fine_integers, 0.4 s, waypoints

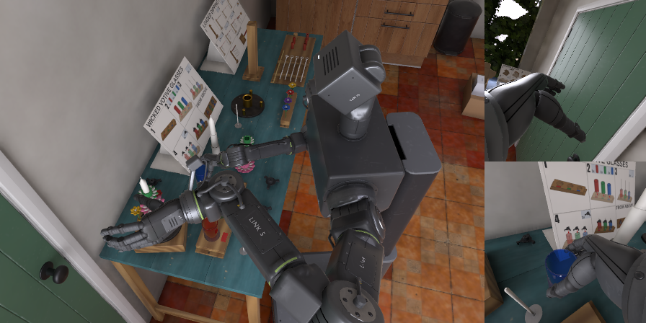R 480 -284 883, 53 25 -81, 42 -91 0, 74, tips 13 -4 104, 18 82 105, 3 83 105, -11 83 102, -23 83 88. L 541 234 1450, 91 -33 -26, -39 -90 -21, 81, tips 13 10 103, 18 -89 104, 3 -89 105, -11 -90 102, -24 -88 86. Base. Camera 301 610 2066, 1 -62 -78, -100 4 -5
47994,-28359,88251,-28024,-6168,-9069,7353,1294,-358,10441,1794,8227,10538,322,8283,10526,-1084,8314,10217,-2338,8311,8835,54051,23396,144952,23337,-6856,18599,8060,1267,1031,10331,1773,-8900,10427,334,-8949,10526,-1053,-9013,10209,-2363,-8788,8574,0,0,0

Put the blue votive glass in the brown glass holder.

48051,-28290,88055,-27951,-6357,-9108,6390,1295,166,10443,1794,7727,10538,322,7764,10525,-1084,7814,10217,-2338,8161,8885,54076,23455,144935,23328,-6869,18613,8060,1267,1031,10331,1773,-8900,10427,334,-8949,10526,-1053,-9013,10209,-2363,-8788,8574,14,13,7
